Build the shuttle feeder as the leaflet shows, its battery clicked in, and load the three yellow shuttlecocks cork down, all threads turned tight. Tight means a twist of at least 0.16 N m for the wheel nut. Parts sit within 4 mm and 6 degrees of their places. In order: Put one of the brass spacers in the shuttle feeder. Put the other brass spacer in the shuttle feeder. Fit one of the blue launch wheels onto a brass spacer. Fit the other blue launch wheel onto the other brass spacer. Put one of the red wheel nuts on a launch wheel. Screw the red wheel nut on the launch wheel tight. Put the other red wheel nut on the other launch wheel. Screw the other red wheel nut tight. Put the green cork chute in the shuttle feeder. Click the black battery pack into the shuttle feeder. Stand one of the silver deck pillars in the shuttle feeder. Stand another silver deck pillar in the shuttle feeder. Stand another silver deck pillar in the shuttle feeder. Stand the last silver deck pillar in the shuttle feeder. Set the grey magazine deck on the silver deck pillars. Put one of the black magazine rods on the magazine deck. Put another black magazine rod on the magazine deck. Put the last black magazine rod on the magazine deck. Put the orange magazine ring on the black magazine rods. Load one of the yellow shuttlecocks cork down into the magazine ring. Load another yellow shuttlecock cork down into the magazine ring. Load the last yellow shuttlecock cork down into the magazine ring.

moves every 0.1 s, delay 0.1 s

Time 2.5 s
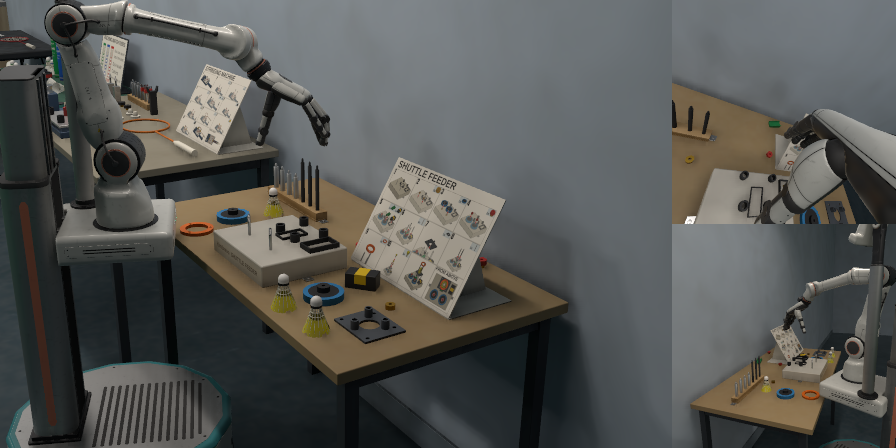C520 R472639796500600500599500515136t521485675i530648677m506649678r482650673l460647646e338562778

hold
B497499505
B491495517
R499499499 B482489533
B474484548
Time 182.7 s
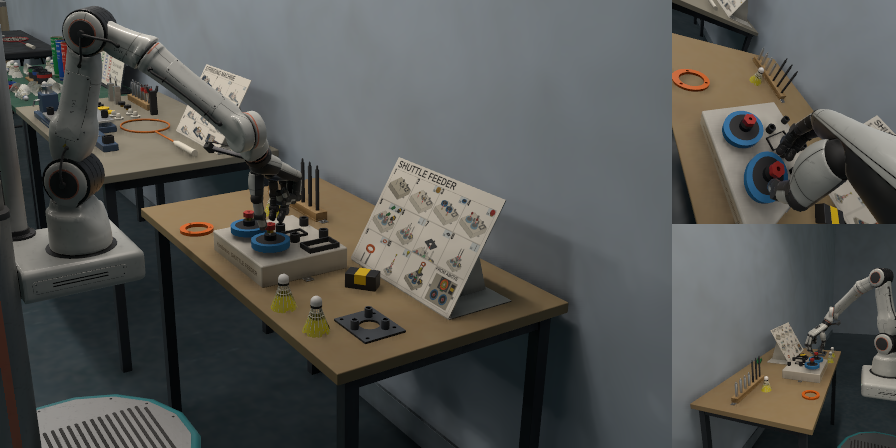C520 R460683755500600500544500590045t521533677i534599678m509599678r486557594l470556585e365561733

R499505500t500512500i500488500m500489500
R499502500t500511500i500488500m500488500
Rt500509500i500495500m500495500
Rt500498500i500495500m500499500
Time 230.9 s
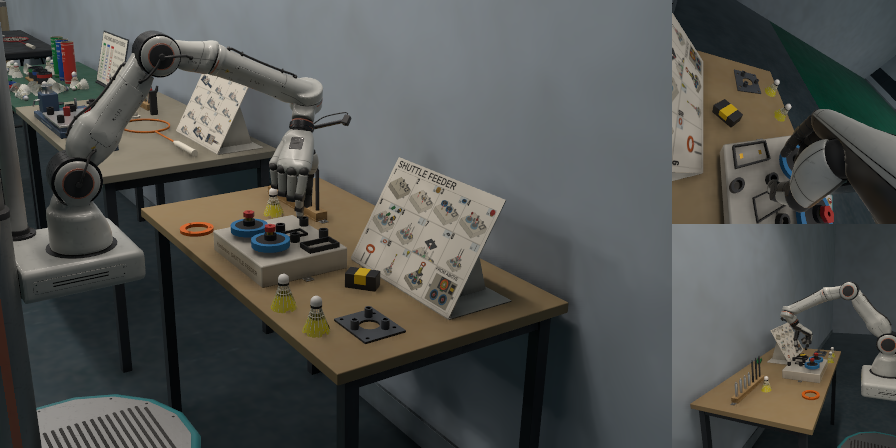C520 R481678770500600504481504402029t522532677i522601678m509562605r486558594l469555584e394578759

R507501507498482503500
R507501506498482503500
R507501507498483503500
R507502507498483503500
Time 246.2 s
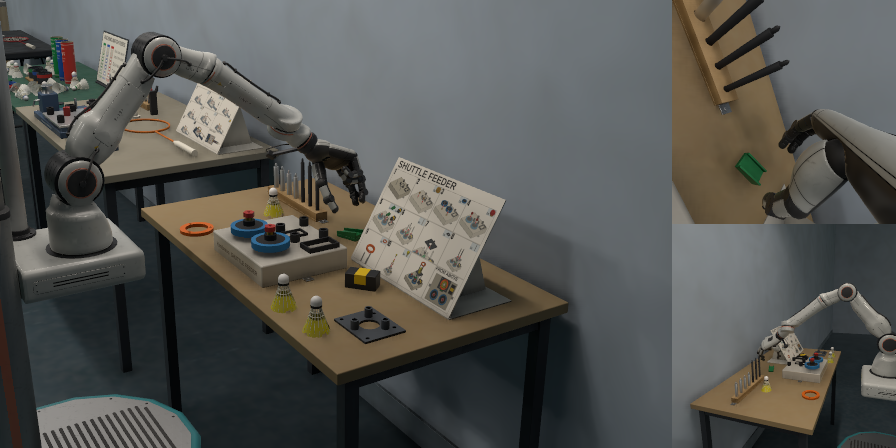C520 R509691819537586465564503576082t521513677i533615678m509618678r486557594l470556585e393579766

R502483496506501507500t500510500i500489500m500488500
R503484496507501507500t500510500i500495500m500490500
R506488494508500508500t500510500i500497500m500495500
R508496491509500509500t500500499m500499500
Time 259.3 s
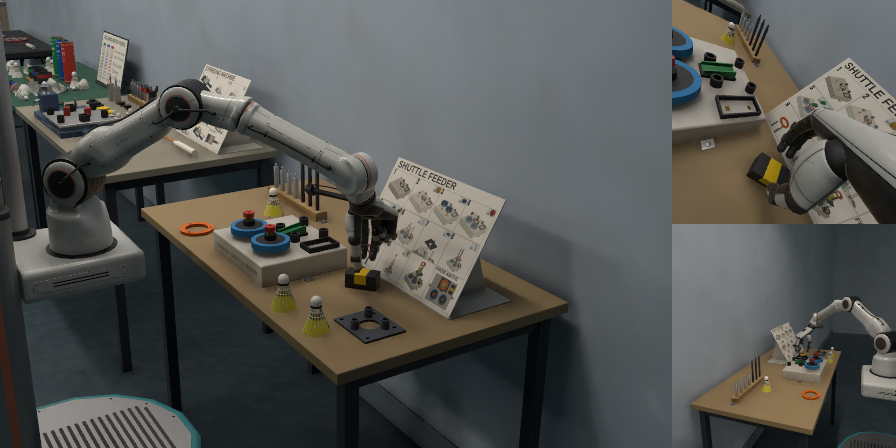C520 R518698731500600501534500594058t522527677i534606678m509606678r486557594l470556585e417599718

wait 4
R499499501
R499499502
hold
hold
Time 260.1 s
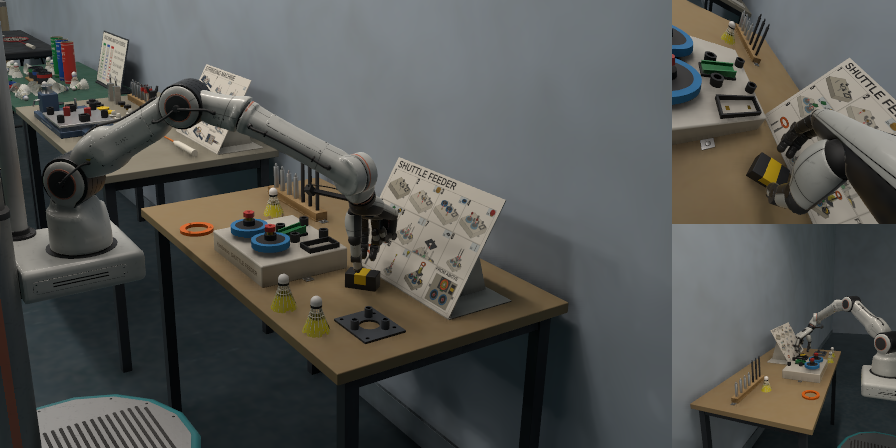C520 R519698731500600500534500594058t522527677i534606678m509606678r486557594l470556585e417599718

hold
R498501501
R498504501
R499510502
R499515502500499500500
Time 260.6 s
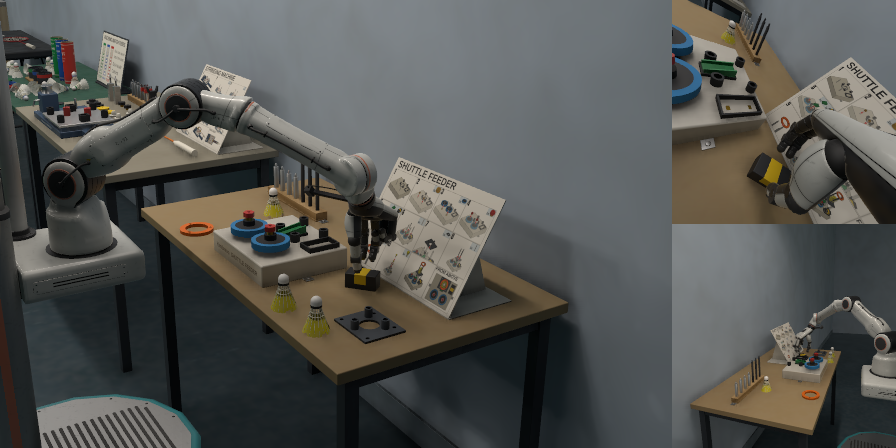C520 R518700731500600500534500594058t522527677i534606678m509606678r486557594l470556585e418600719

R498517502
R498515501t500503500i500498500m500498500
R499510501t500509500i500493500m500492500
R499506500t499512500i500489500m500488500
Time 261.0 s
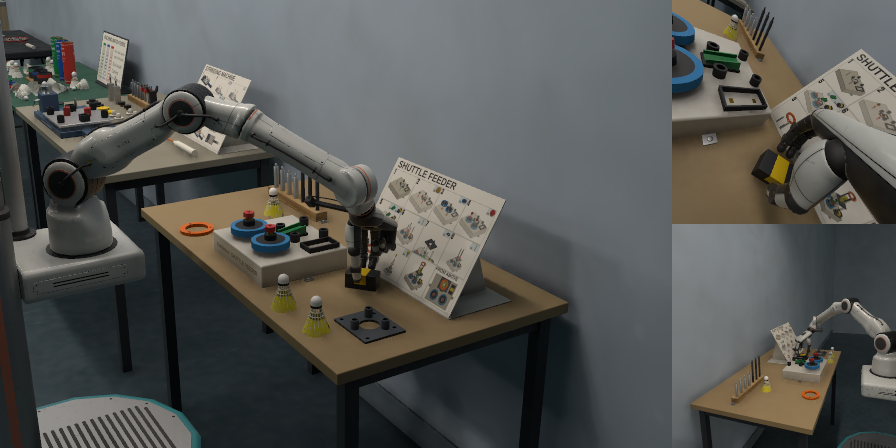C520 R518707732500600500533500594055t522529677i534605678m509605678r486557594l470556585e419603718

Rt499511500i500489500m500488500
Rt500500499i500502500m500502500
Rt501504498i499502499m500500498r500500498l500500498
Rt501511497i499499499m500498498r500500496l501500496
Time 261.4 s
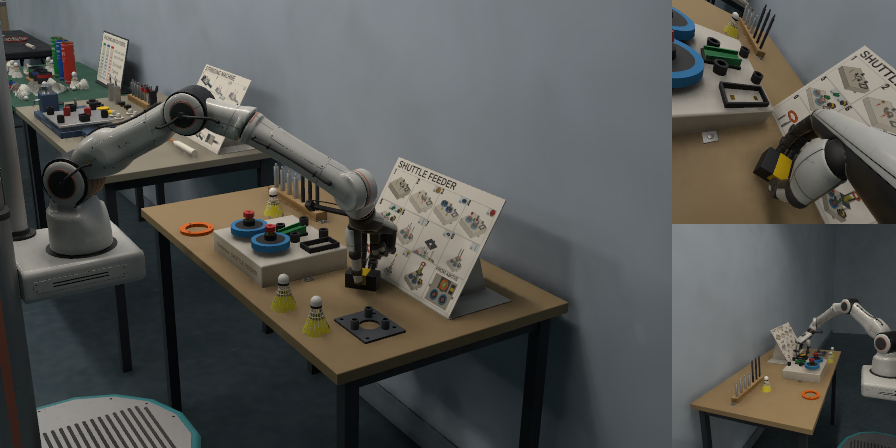C520 R518708732500600500533500594043t521534677i534598678m509598678r486557594l470556585e420603718

Rt501512497i499496499m500495498r500500496l501501496
Rt500512497i500494499m500493498r500500496l501501496
Rt500511498i500494499r500500496l501501496
Rr500500496
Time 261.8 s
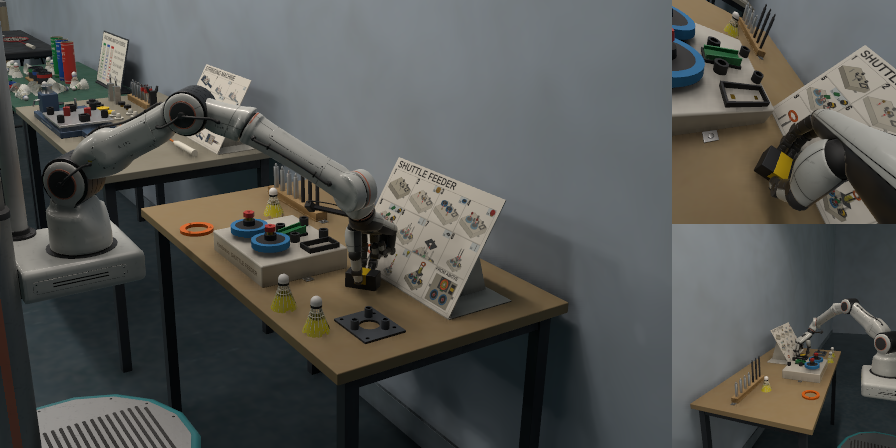C520 R518708732500600500533500594040t522538676i533599677m509598677r486557589l470556580e420603718

Rt500511498i499494499r500501496l500501497
R499495501500499500500t500512497i499494499m499493498r500501496l500501497
R498490501500498500500
R496481503500494500500t501513497r499501497l500501497
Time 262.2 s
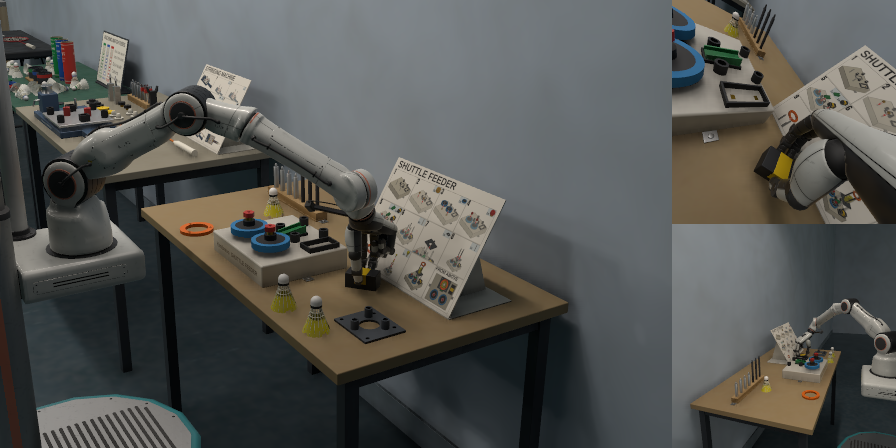C520 R518708732500600500533500594039t522537676i533598677m509598677r486558584l470558576e420603718

R493474506500490500500
R489471511500485500500r499502498l500501498
R485471516500482500500
R481472520500481500500
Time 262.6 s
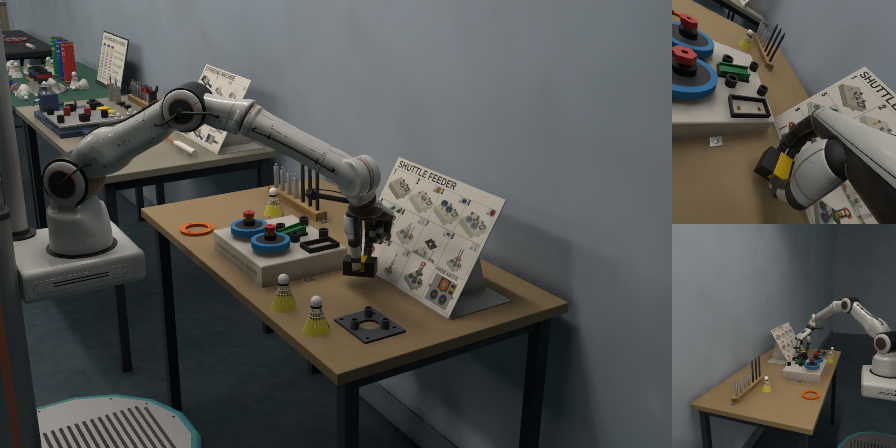C520 R515698735501600500515500599039t522537676i533598678m509598677r486559581l469559573e418600721

R479475521500481501500r500502498
R477478522500481501500
R477479523499481501500
R476480525499481502500
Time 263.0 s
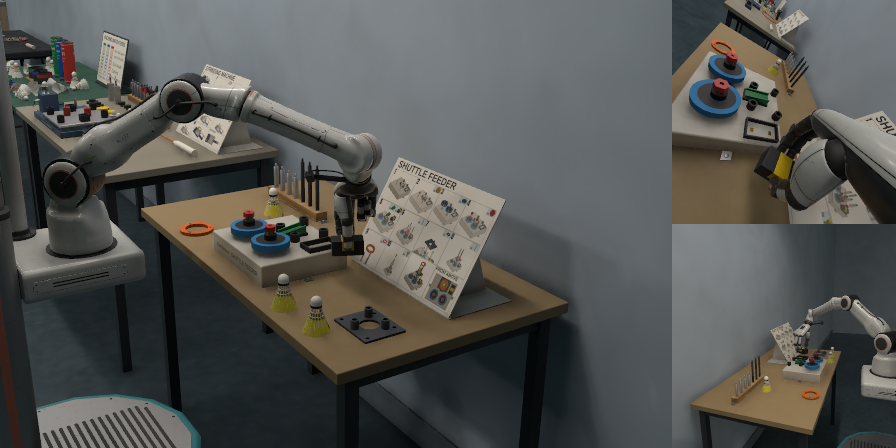C520 R506688744502600500487500599039t522537676i533598678m509598677r486561579l469559572e415595726

R475483525500481502500
R475488525500481502500
R476494524500482502500
R480503520500486502500
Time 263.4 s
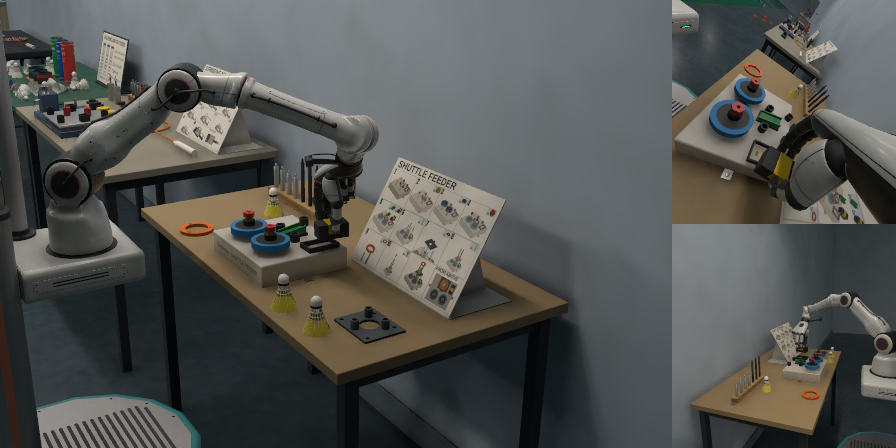C520 R496682755502600499459501591039t522537676i533598678m509598677r486561579l469559572e413591732

R485511515500491501500
R491513508500495501500
R496509503
R499504500
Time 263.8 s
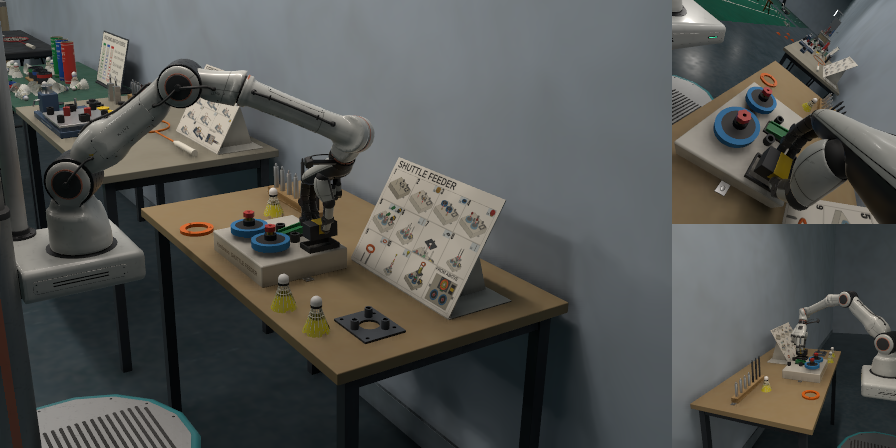C520 R491686760501600499449501586039t522537676i533598678m509598677r486561579l469559572e413591734

hold
hold
hold
Rt500512498
hold
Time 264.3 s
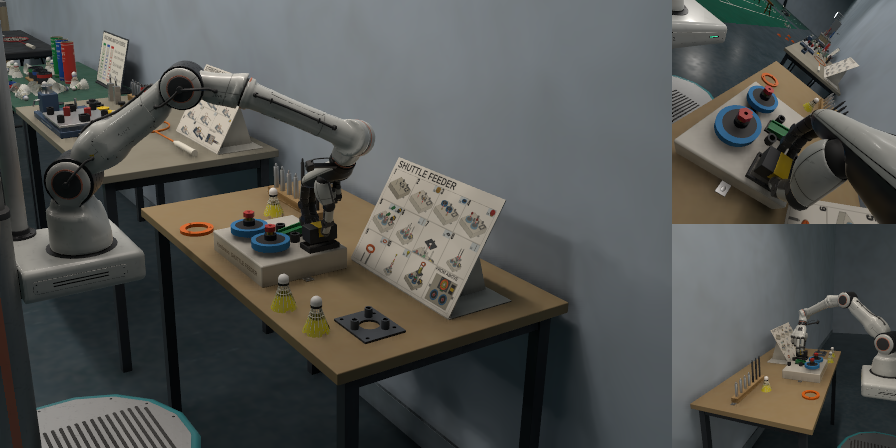C520 R491688760500600499449501586039t522537676i533598678m509598677r486561579l469559572e414592734

hold
R499499500
R499501500499500501500
R499502500499499501500
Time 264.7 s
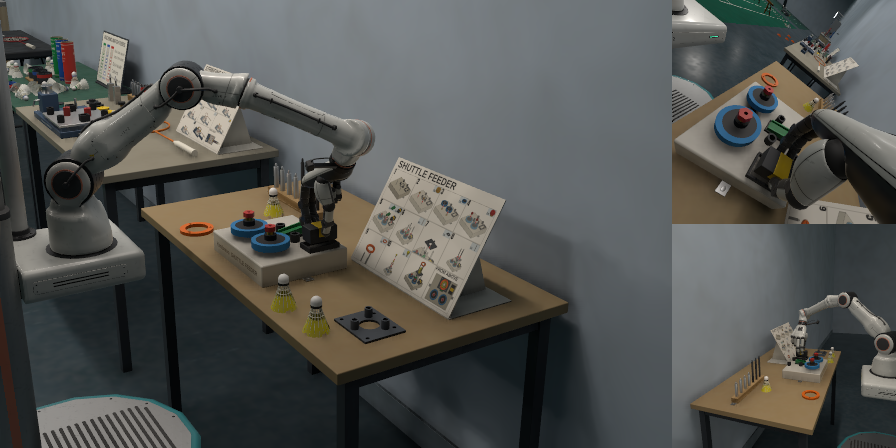C520 R491688760500600499449501586039t521537676i533598677m509598677r486561579l469559572e414592734

R499502500499499501500
R498502500499499501500
R498503500
R499503500499500500500
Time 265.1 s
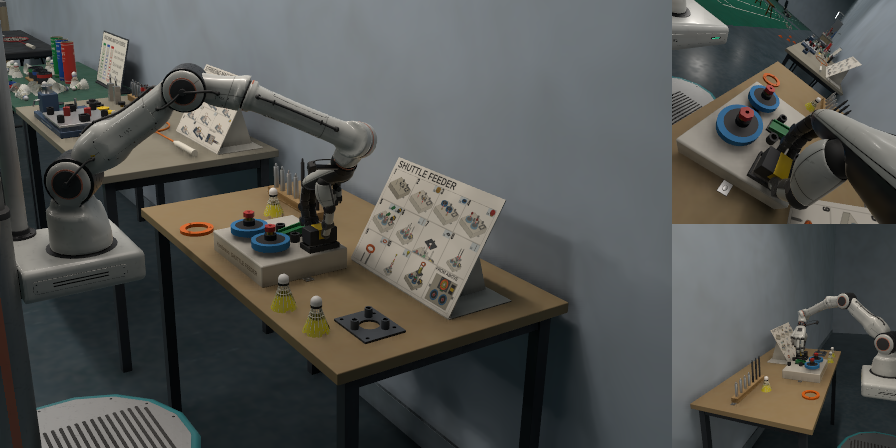C520 R491690760499600498447501585039t521537676i533598677m509598677r486561579l469559572e415594735

R499503500
R499503501
R499502500
hold
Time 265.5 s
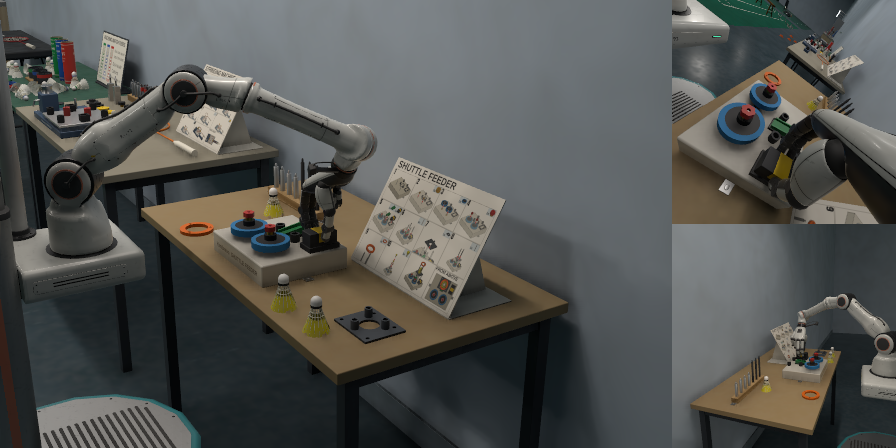C520 R491692760498600497448502585039t521537676i533597677m509597677r486561579l469559572e416594735

hold
hold
R499500500
R499502500
R499503500
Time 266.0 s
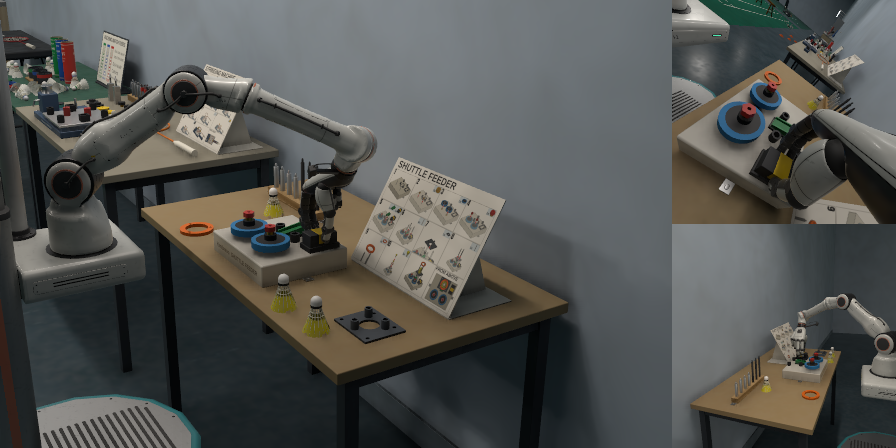C520 R491692760499600497448502585039t521537676i533597677m509597677r486561579l469559572e416594735

R499502501
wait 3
R499502500t501522494i499490498m500490498r500500501l500500501
Rt502532490i499485496m500486496
R498502500t502533489m500485495
R498503500t502534489i498484496m499484495r499500499l501500500
R498505500m499484495
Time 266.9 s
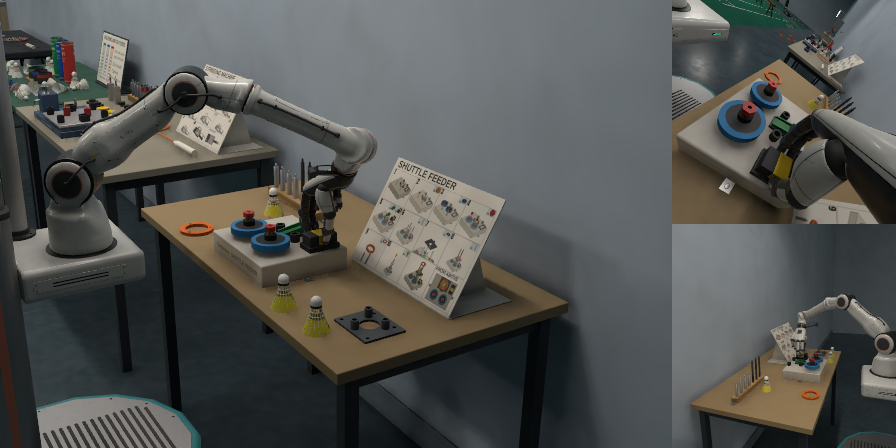C520 R491693760499600497448502585038t522538676i534597677m509597677r486561580l469559573e416595735

R498507500
R498510500
R498512500
R499512501
R499513501
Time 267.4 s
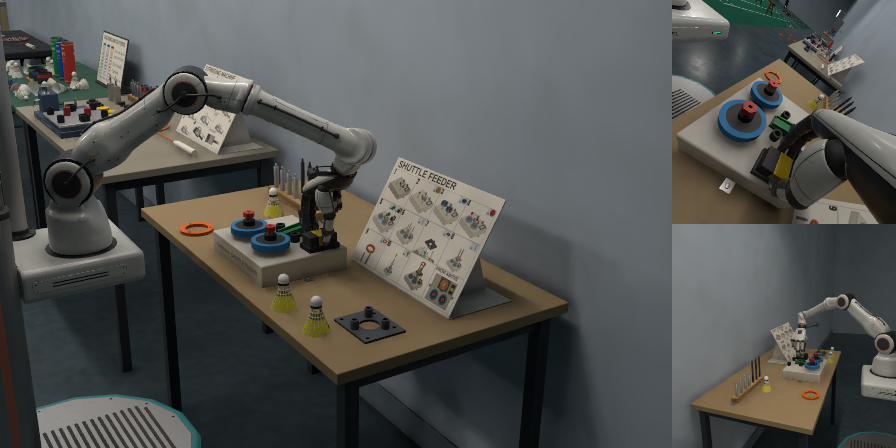C520 R491694759499600497448502585038t521537676i533596677m509596677r485561580l469559573e416595735

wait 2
R498512501
R498510501
R499507501
R499503501
R498500501
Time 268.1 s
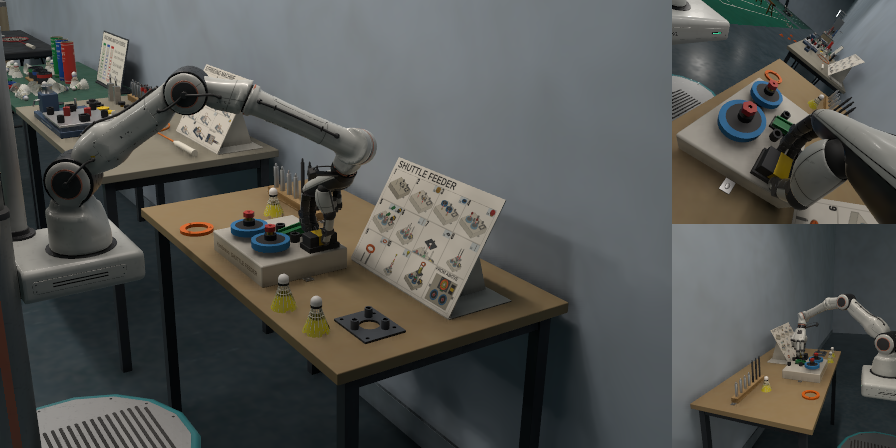C520 R491693759499600497448502585038t521537676i533596677m509596677r485561580l469559573e416595735

R498497501
R499495501
R499494501
hold
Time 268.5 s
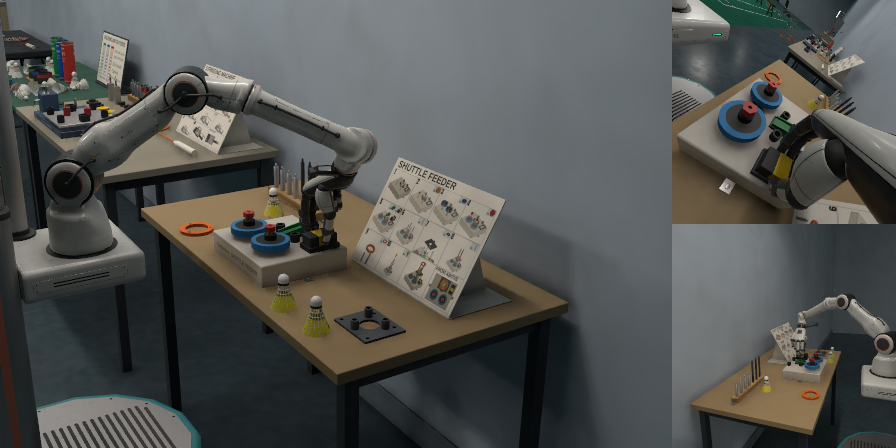C520 R491693759498600497447502585038t521537676i533596678m509596678r485561580l469559573e416595735

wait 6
Rt501518496i499492498m500492497
Rt500500499i500499500m500499500l500500501
Rt500499500i500501500m500501500l500500501
Rt500499500i500502500m500502500l501500500
Rt500499500i500503500m500502500l501500500
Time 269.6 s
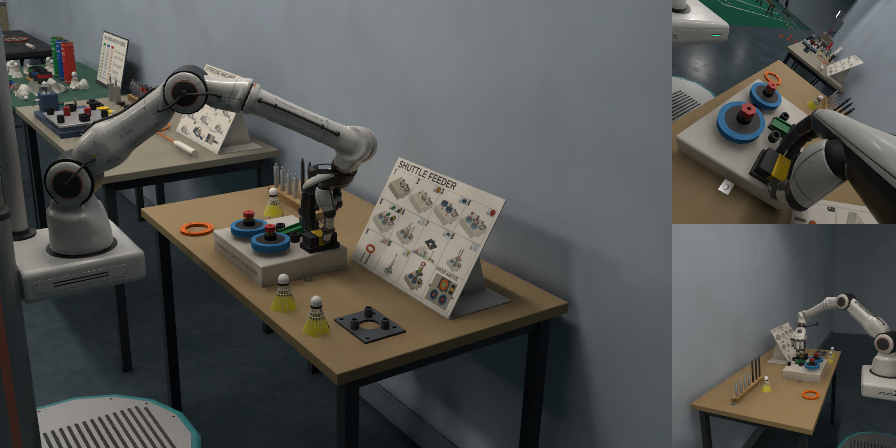C520 R491692760499600497448502585042t521534677i533597678m509597678r485561580l468559573e416594735

Rt500499500i500503500m500503500
Rt500494500i500506500m500506500r500499502l501498503
Ri500504500r501497509l500499505
R498500499t500497500r500499507l502496505
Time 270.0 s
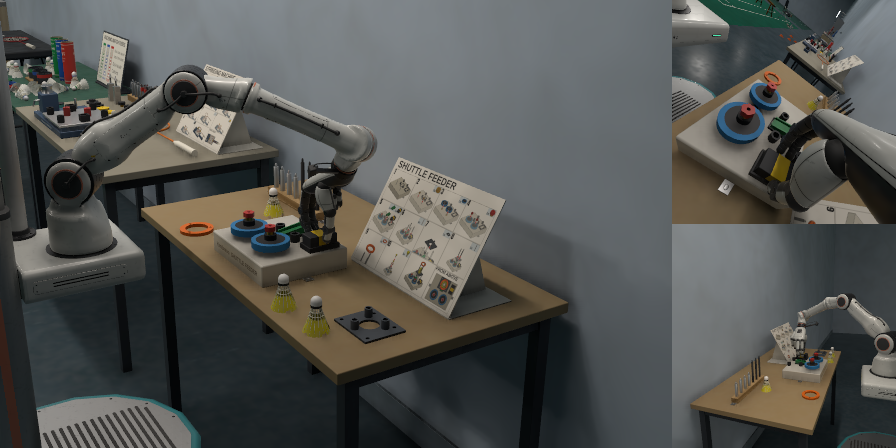C520 R491692760499600497447502585053t521529677i533603678m509603678r486559583l469558576e416594735

Rr500499503l501498506
R499500499r500500503l500500504
Rl500501504
Rr500500503l501500503
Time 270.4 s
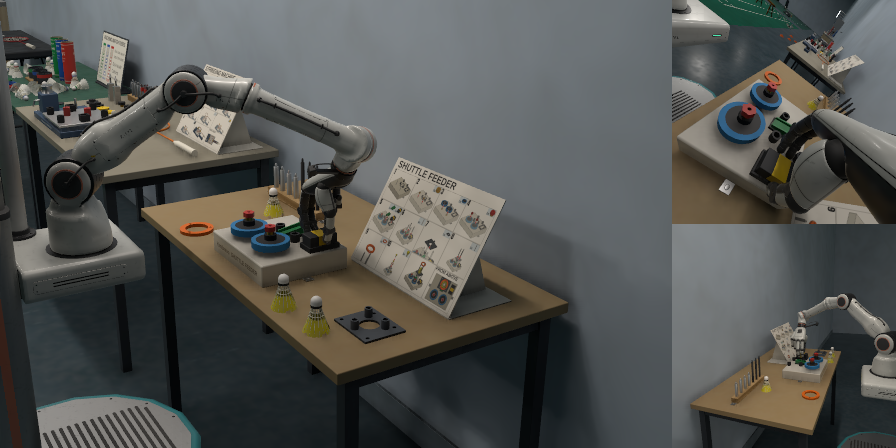C520 R491692760499600497447502585054t521529677i533604678m509604678r486558589l469556582e416594735

Rr500500503l501500502
R499496500r500500503l501500502
R499491500l501500501
R499484502t500506500i500495500m500494500r500499502
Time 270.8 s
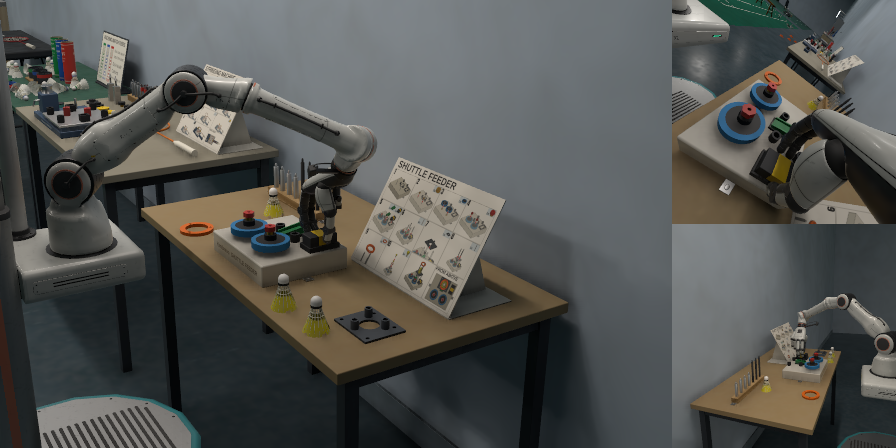C520 R491691759499600497447502585054t521529677i533604678m509604678r486558592l470556584e415594735

R498476505500502500500t500511500i500490500m500489500
R495472515500504500500t500512500i500489500m500488500
R492473527500506500500t500504499i500499500m500498499
R489479538500507500500t501514497i500494499m500494498r500500497l500500497
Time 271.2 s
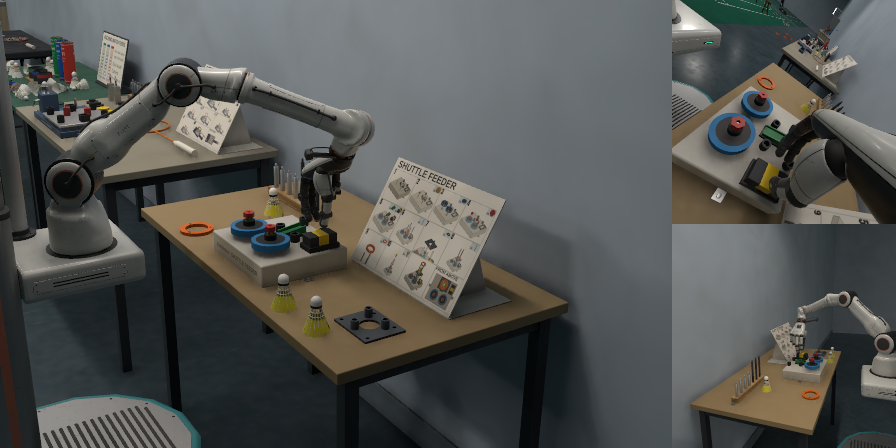C520 R489680766499600497452502588032t521540676i533594678m509593678r486557594l470556584e411589737

R488485546500508499500t500502500i500497500m500498500r500500501l500499500
R487491551501509499500t501507499i500495499m500495499r500500499l500500499
R486495553501509499500t499495502i500501501m500501501r500500502l500500502
R486497552501509499500t500505499i500497499m500497499r500500499l501500500
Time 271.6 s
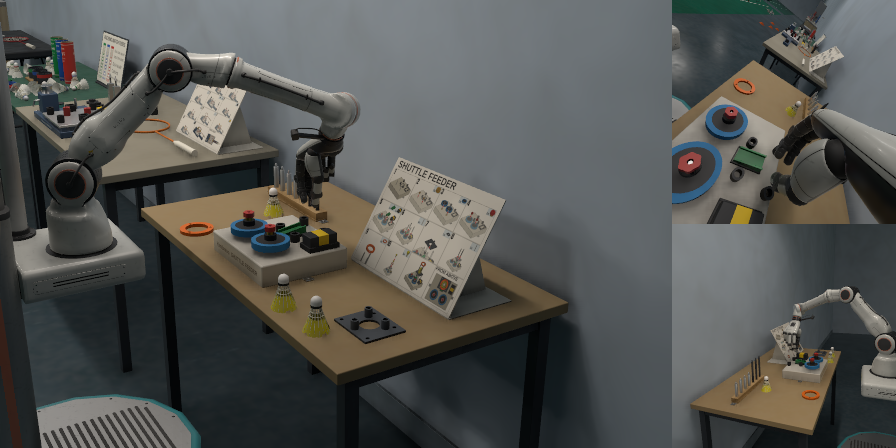C520 R484676787499600496464503593023t522546676i533590677m509590677r486557593l470556583e404582744

R485498553502509499500t501514496i499493498m500493498r500500496l501501497
R486498553502509499500t500497501i500501501m500501501r500500501l500500501
R486499552501509499500r500500502l500500502
R486499552501509499500l500500502
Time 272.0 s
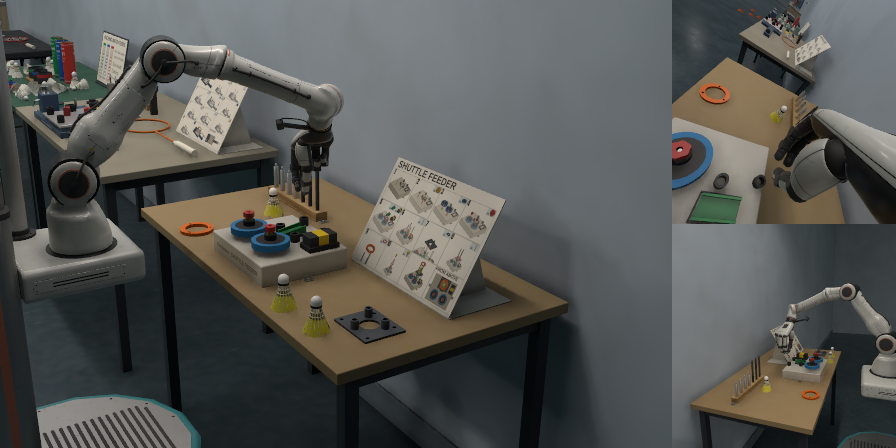C520 R478676810498600496477503597023t522546676i533590678m509589678r486557593l470556584e398579752

R486499552502509499500
R486499553502509498500t500499500
R486499552502509498500
R486499553502509499500
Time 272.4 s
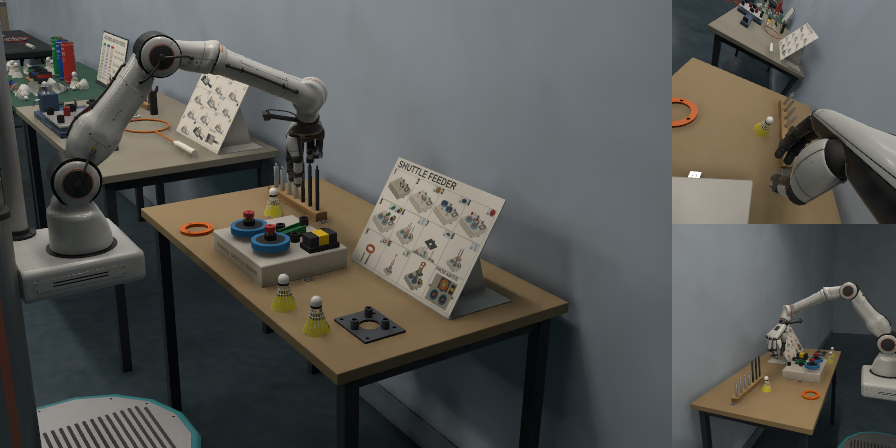C520 R472676833498600497490503599028t521542677i533591679m509591678r486557594l470556584e394578759

R487499552502509499500
R487499552502509498500
R487499552502509498500
R487499553502508499500
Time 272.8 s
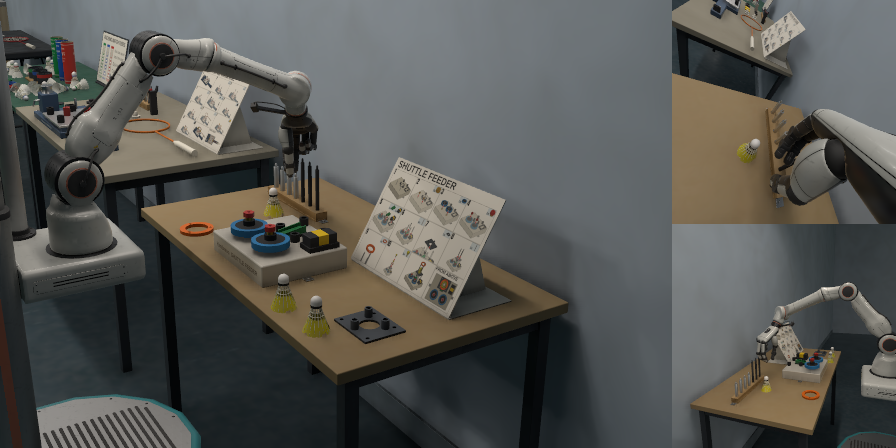C520 R466676856498600498504502600028t521542677i533591679m509591678r486557594l470556584e391579767

R487499553502508499500
R486499552501509498500
R486499551501509498500
R487500552502509498500
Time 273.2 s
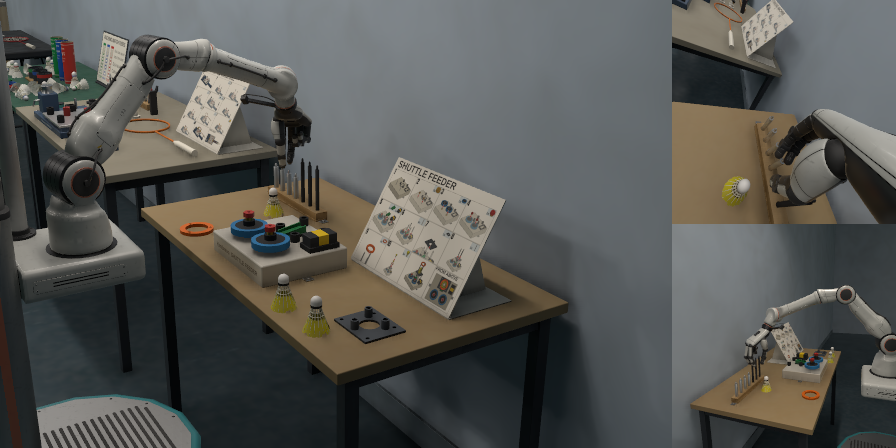C520 R460676879498600498517503598028t521542677i533591679m509591678r486557594l470556584e389583777

R487501553502509499500
R487504552502509499500
R488508550502509498500
R489514544502508498500
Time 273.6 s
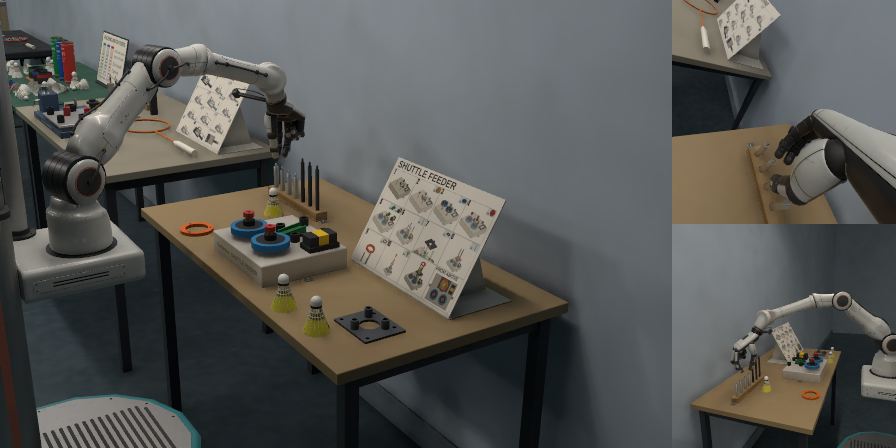C520 R455678902498600499531502595028t521542677i533591679m509591678r486557594l470556584e388592789

R491521536502506498500
R495526523501504499500
R498528511
R500524503
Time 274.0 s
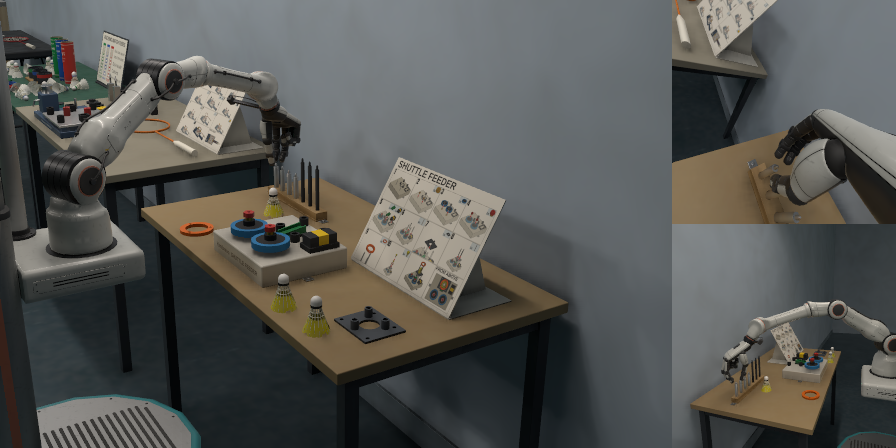C520 R452688913499600499537502593028t521542677i533591679m509591678r486557594l470556584e388602797

R500518499
R500509498
R500503498
hold
